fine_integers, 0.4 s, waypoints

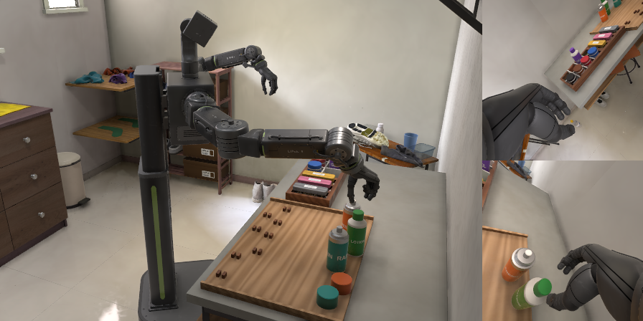R 481 -627 191, 0 0 -100, 97 26 1, 42, tips 13 12 104, 20 66 106, 5 67 105, -8 34 55, -18 33 50. L 429 331 273, 0 0 -100, -71 71 0, 15, tips 13 -25 105, 20 -53 105, 5 -54 105, -9 -34 55, -18 -33 50. Base. Camera -16 -1639 734, 15 92 -37, 99 -16 0
48105,-62708,19064,19134,24892,82,4167,1252,1228,10444,2025,6639,10558,542,6672,10505,-838,3390,5544,-1788,3308,4970,42927,33054,27294,-12058,29005,-72,1535,1298,-2539,10472,1992,-5313,10529,509,-5355,10512,-858,-3422,5540,-1819,-3305,4968,0,0,0

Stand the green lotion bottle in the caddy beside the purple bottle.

48186,-62524,14773,19141,24870,40,4198,1226,1268,10445,2015,6623,10553,539,6682,10504,-839,3394,5597,-1768,3308,4972,42919,33072,27313,-12063,29012,-86,1541,1241,-2490,10399,2012,-5344,10528,497,-5359,10507,-863,-3426,5484,-1795,-3307,4979,3,4,-1
